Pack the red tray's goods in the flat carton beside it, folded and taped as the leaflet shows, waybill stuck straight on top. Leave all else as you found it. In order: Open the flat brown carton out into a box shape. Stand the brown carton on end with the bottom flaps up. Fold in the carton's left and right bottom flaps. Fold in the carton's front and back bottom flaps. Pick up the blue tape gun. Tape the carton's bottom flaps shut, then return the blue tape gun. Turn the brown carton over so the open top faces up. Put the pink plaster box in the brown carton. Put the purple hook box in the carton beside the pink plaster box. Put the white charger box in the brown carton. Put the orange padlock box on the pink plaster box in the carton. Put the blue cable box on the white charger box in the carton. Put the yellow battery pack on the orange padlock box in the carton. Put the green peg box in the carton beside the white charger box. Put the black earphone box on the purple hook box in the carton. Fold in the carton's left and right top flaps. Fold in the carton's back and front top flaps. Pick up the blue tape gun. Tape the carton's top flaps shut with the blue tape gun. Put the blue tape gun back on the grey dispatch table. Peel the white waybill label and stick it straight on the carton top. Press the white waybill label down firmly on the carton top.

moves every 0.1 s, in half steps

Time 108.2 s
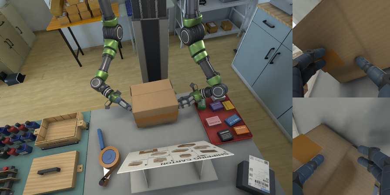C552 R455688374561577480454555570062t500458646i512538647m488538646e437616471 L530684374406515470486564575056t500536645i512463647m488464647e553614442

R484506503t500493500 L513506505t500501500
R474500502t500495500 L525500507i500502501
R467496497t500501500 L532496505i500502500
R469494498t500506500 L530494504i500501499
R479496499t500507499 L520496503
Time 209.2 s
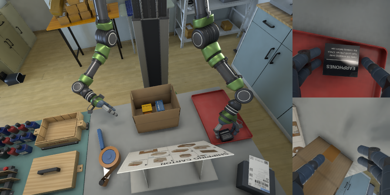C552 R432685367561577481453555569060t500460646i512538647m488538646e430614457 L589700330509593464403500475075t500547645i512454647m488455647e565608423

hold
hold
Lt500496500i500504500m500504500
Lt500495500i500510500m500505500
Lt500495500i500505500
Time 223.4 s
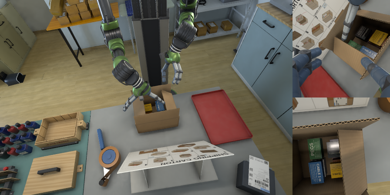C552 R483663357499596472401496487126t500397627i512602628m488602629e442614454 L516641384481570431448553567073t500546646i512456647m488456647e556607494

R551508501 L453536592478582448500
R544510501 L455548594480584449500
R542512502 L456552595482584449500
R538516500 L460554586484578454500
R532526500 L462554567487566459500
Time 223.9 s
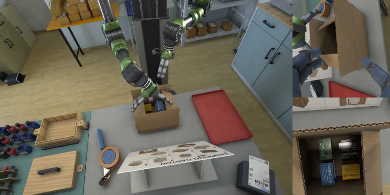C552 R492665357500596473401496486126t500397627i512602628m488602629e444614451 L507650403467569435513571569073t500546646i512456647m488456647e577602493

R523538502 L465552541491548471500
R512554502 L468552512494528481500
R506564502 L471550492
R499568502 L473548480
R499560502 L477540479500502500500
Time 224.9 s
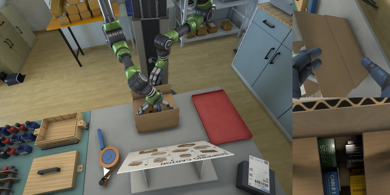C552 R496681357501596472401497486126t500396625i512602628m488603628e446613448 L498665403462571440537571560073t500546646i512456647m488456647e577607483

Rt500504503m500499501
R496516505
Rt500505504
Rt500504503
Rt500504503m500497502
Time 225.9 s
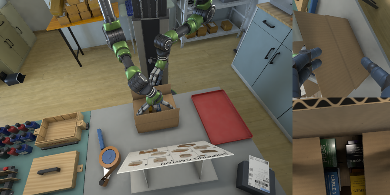C552 R496681357502596472401498486126t500397627i512602628m488603628e446613448 L498665403462571440537571560073t500546646i512456647m488456647e577607482

hold
Rm500496503
L499500496
L501500490
Rt500502502 L502498482
L504498472
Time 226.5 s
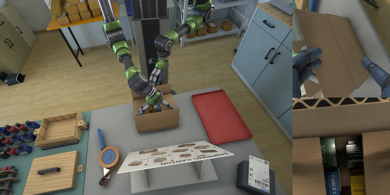C552 R496681357501596472401497486126t500397626i512602628m488603628e446613448 L498665401462571440537571560073t500546646i512456647m488456647e576607483

Rt500502502 L504500465
Rm500496503 L504502459
Rt500504503 L505506455
L506512451
Rt500505504 L507522449
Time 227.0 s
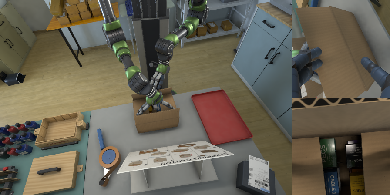C552 R496681357501596472401497486126t500397626i512602628m488602629e446613448 L499666393462570440538571560072t500546646i512456647m488457646e569609483

R495514502 L506532451m500497501
R495510502 L506542460
R496502501 L502548469
R494484498 L501546479
R496466494 L500542487
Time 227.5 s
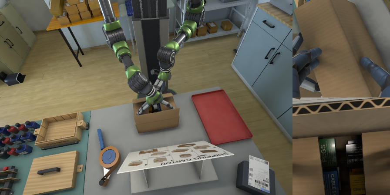C552 R496680357501596473401497486126t500398628i512602628m488600630e446613448 L500674386462570440537571559076t500546646i512456647m488451647e563611480

R494444492 L498536493t500499500i500501500m500501500
R495424490t500499500m500502499 L499532497t500494500i500504500m500506500
R484414490t500497498m500503498 L498530499m500508500
R469412485 L499526504
R451418477498500499500 L499526504
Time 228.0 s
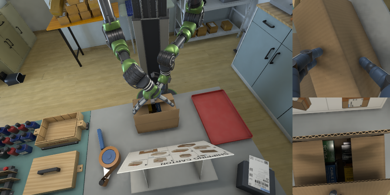C552 R493664354500596472401496486126t500398627i512602628m488602629e445613448 L500679386462570440537571560072t500542645i512458647m488447646e562611479

R436428465496500499500t500499499 L499524504
R429448450492500497500 L499524502t500496500i500505500m500511501
R427468436489500496500 L499522502
R430488427487500495500 L499522502t500498500i500506500
R433504424485500495500 L499520502t500501500i500505500m500507500
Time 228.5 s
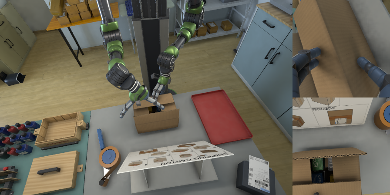C552 R479656343503594466401498486126t500397627i512602628m488602629e443612444 L500682386462570439537571560069t500539645i512455647m488451647e562611479

R446520437485500495500 L499518502t500502500m500505500
R459534458489500496500 L499516502t500503500i500505500m500504500
R475536487492500497500 Lm500503500
R484532509 Li500505500
R490520528 Lm500503500
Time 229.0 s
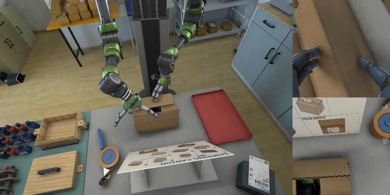C552 R472662337506592460401500486126t500397627i512602628m488602629e441611441 L500684386462570439537572559073t500542645i512454646m488450646e562612479

R493510538 Lt500501500
R494508542
R494510547
R493518551
R493524551
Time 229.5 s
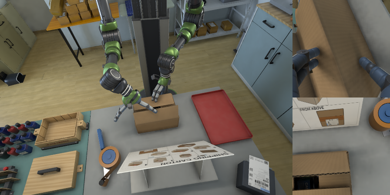C552 R471664345506592460401501487126t500396626i512602628m488602629e440614449 L500684386462570439537572559073t500542645i512453646m488450646e562612479

R492536548t500501500
R494546542
R495554534
R495560526
R496560518
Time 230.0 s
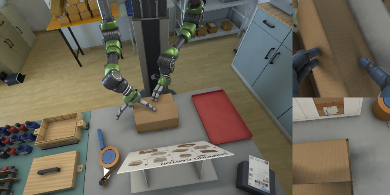C552 R470673352507591460401502487126t500399628i512602628m488602629e439615456 L500684386462570439537572559074t500542645i512453646m488450646e562612479

R496556511 Li500504500m500503500
R495546507t500498498 L499504504i500501500m500501500
R497532503 L499500504t500501500i500499500m500499500
R499510497498500506500t500498498 L498488506t500502500i500498500m500498500
R500488494t500498498 L497476509t500504500i500497500m500498500
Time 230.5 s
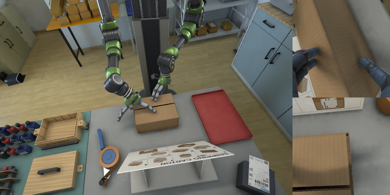C552 R470678353508591460401502485126t500398627i512602628m488602629e438615457 L500683387462570440537571560077t500543645i512451646m488447646e563612479

R500464487 L497456516t500505500i500496500m500497500
R503446480t500498498 L495442521t500509500m500496500
R504432472t500498498 L496432524i500499501m500496501
R505424468 L495430526
R506430470 L497440522m500500501
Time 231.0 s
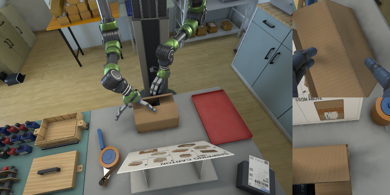C552 R470667347506591460401500486126t500398627i512602628m488602629e439614454 L499671391462571440537571560090t500552645i512448647m488442647e566610481

R503444478 L498456518m500504500
R502466488t500499499 L498474512m500506500
Lm500506500
L499494504
hold
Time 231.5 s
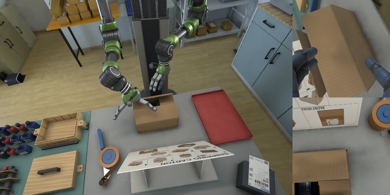C552 R470661345505591460401500486126t500398627i512602628m488602629e439614451 L499666393462571440537571560087t500553645i512448647m488448647e568609482

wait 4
L501500504
hold
hold
hold
R494486500489494507500t500505503i500495503m500495502 L501500504
R485474499476484515500t500513509i500486509m500487508 L502500507
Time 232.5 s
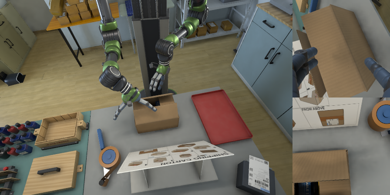C552 R470661345505591459401499485126t500399628i512602629m488601630e439614451 L499666393462571440537571560087t500553645i512448647m488448647e568609482

R473454497457470527500t500513509m500487508 L502500513
R462442493441458541500t500512508i500487508m500487508 L502498520
R449440489432446557500t500512509i500490507m500489508 L502498524
R441444486428440566500t500511507i500487508m500488508 L502498526
R438454485434434574500t500511507i500489507m500489507 L503500527
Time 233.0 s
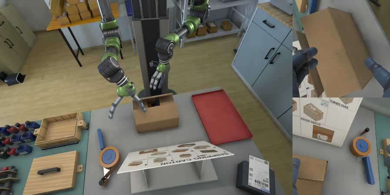C552 R462650342499568427415460465126t500417641i512583641m488583642e438615462 L500666396462571440537571560087t500553645i512448647m488448647e571608484

R434464483440432581500t500514504i500488505m500487505 L503500528
R433474481449430586500t500512502i500489503m500487503 L503500528
R431478480456430591500t500511501i500490502m500489502 L503500528
R431484480463428593500t500512500i500486501m500488500 L503500528
R431486478471428596500t500512500i500487500m500489500 L503498528
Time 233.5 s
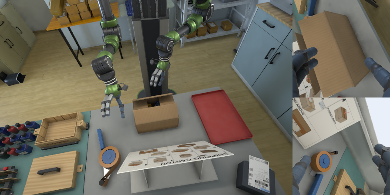C552 R448643337510539408477411460113t500435646i512566647m488565647e437616467 L500666402463571440537571560087t500553645i512448647m488448647e576606485

R431490478479428597500t500511500i500489500m500489500 L503498528
R433492479485428598500t500511500i500489500m500489500 L505498529
R433494479493428599500t500512500i500488500m500489500 L505500529
R434496477499428599500t500511500i500488500m500489500 L503500528
R434500477506428599500t500511500i500488500m500489500 L503500528
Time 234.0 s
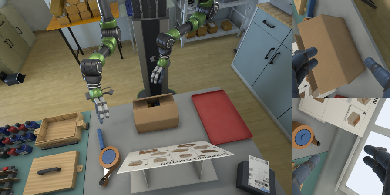C552 R435642332530543415556420479078t500453646i512548647m488548647e436615461 L501666408463571440537571560087t500553645i512448647m488448647e582604485

R436506476513428598500t500511500i500488500m500489500 L503500528
R438514476522430596500t500512500i500488500m500488500 L502498526
R440522477530430595500t500501500i500498500m500498500 L502498526
R445534477539432590500t500510498i500493499m500492499 L504500525
R450542478544438581500t500503500i500497500m500497500 L504500525
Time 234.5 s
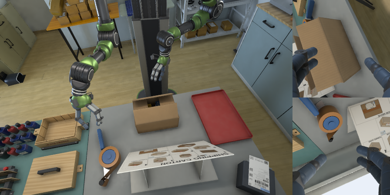C552 R422646328528576441596475513055t500464646i512536647m488537647e434613447 L502666413462571440537571560087t500553645i512448647m488448647e587602483

R462542482540450562500t500510498i500493499m500493499 L502500520
R472534490533464545500t500520495i500483497m500484497 L501500515
R482522496521478526500t500504500i500496500m500496500
Rt500494502i500502501m500502501
hold
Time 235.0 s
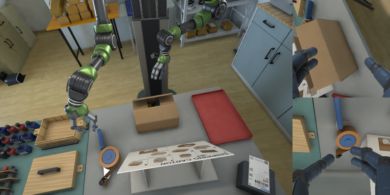C552 R416653325513593465594500535033t500476644i512526646m488527646e434610437 L502666415462571440537571560087t500553645i512448647m488448647e590601481

hold
Rt500497500
hold
R499504502 L499504502
R499516502e500518500 L499516502e497518501
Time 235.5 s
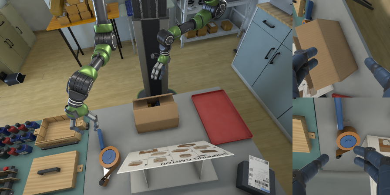C552 R416654325513593465593500536045t500468645i512530647m488531647e434610437 L502667415462571440537571560087t500553645i512448647m488448647e590601481

R501534503e500536500 L499534502e497536501
R501552503e500550500 L499552502e497552501
R501562503e500554500 L499562502e498556499
R499562502e500554500 L499562502e498556499
R499556502e500554500 L499556502e498556499
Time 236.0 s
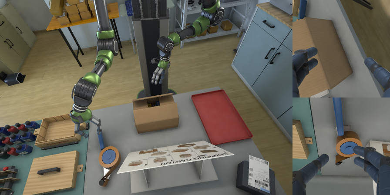C552 R416665325513593465593500536045t500468645i512530647m488531647e434619437 L502678415462571440537571560087t500553645i512448647m488448647e590610481

R499542502e501554498 L499542502e499554502
Re501538498 L501524503e499538502
hold
hold
hold
R499502502
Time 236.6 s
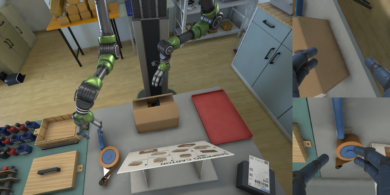C552 R416669326513593465593500535045t500468645i512530647m488531647e434626437 L502682415462571440537571560087t500553645i512448647m488448647e590617481

R499514502
R499530502
R499554502 L499500502
R499572502
R499572502
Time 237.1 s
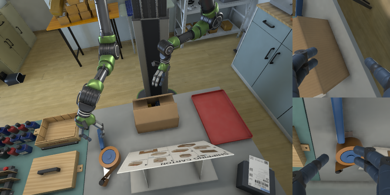C552 R416677325513593466593500536045t500468645i512530647m488531647e434626437 L502682415462571440537571560087t500553645i512448647m488448647e590617481

R499558502498502499500
R499534502
R499516502
hold
hold
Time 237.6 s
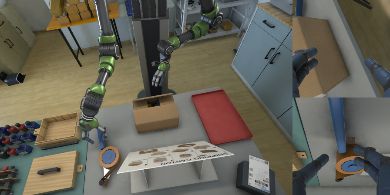C552 R416685325513593465594500535045t500468645i512530647m488531647e434626437 L502682415462571440537571560087t500553645i512448647m488448647e590617481

hold
R502506501
R503516499
R503530497
R504544495
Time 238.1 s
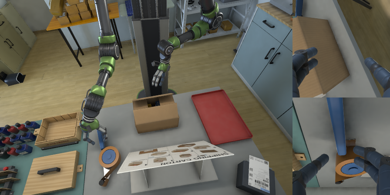C552 R416688325513593465594500535045t500468645i512530647m488531647e434626436 L502682415462571440537571560087t500553645i512448647m488448647e590617481

R505552493500502500500
R505552493
R505546493
R503538497
R503526497
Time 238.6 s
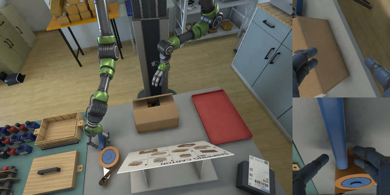C552 R417698323513593465594500534045t500468645i512530647m488531647e434624432 L502682415462571440537571560087t500553645i512448647m488448647e590617481

R501516498t500504500i500496500m500495500
R500508500t500505500i500495500
Rt500505500i500495500m500494500
Rt500505500i500495500m500494500
Rt500505500i500495500m500495500
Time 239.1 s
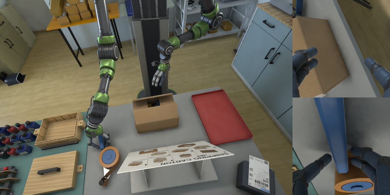C552 R417700323513593465594500534033t500474645i512525647m488524647e434624431 L502682415462571440537571560087t500553645i512448647m488448647e590617481

Rt500505500i500495500m500495500
Rt500505500i500495500m500494500
Rt500505500i500495500m500495500
Rt500505500i500495500m500494500
Rt500505500i500495500m500494500
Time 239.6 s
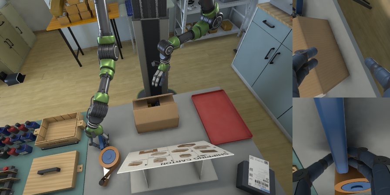C552 R417700323513593465594500534019t500481646i512518647m488518647e434624431 L502682415462571440537571560087t500553645i512448647m488448647e590617481

Rt500501500i500495500m500499500
Rt500506497i500495498m500494497
Rt500519491i500486494m500484493
Rt500530483i500477489m500475488
Rt500532482i500475488m500474488
R500492500504504495500
R503482497510506491500t500530483
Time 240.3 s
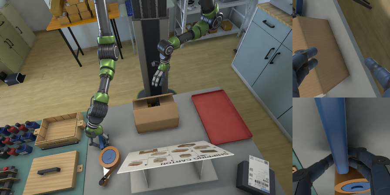C552 R417700323513593465594499534015t500484644i512516646m488516646e434624431 L502682415462571440537571560087t500553645i512448647m488448647e590617481

R506468494518510479500m500473487
R512456489525516471500i500475488
R522448486530524462500
R533442484532534456500
R545444482529544453500t500528485i500474487
